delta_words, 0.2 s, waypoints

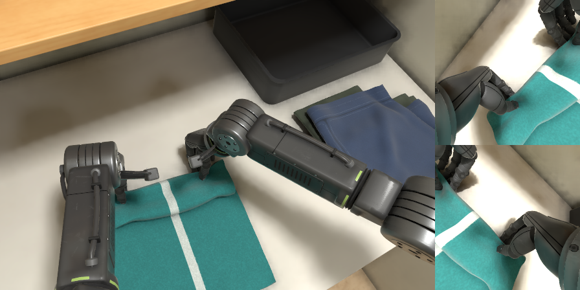R 51 718 396, 5 96 -26, -51 25 82, 7, tips 13 21 105, 18 41 105, 4 41 106, -11 39 102, -23 43 92. L -91 719 340, 14 97 -22, 19 -24 -95, 8, tips 14 -19 105, 18 -40 105, 4 -41 105, -10 -39 102, -24 -40 92. Base. Camera 737, 11 84 53, 99 -13 0

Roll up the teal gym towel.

R right 1 up 4 near 1 tipaway 1 tipleft 1 close 7t505546475i496477487m501490493r500500500l501498499 L left 1 up 3 near 1 tipaway 2 close 8t505454476i497522486m501512494r500500500l500500500 B500500500
